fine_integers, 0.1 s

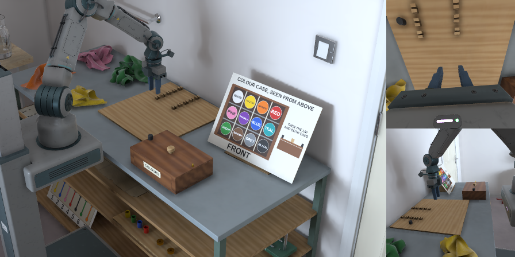R 574 83 907, -1 0 -100, 2 -100 0, 36. Base. Camera -776 -1735 2108, 56 64 -53, 76 -65 0
57367,8321,90742,31397,353,-124,3600,0,0,0

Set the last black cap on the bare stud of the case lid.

61088,12593,90734,31414,352,-32,3600,0,0,-1
